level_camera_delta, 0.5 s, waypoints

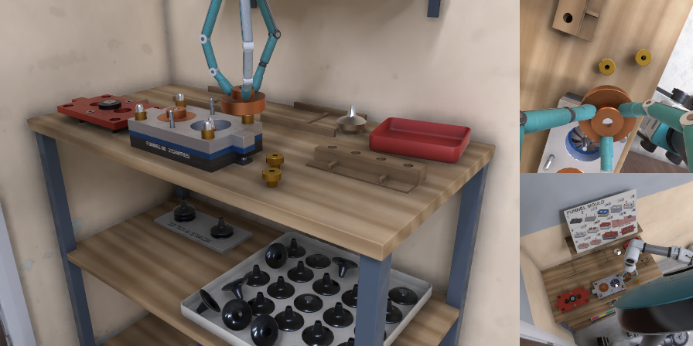R -29 182 758, 0 100 0, -77 0 -64, 29, tips 0 -19 197, 18 11 199, -19 11 199. Base. Camera 311, -1 39 92, 100 2 0

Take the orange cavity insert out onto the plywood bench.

R588543412499521499485t500521493i465482484m534481484 B500500500
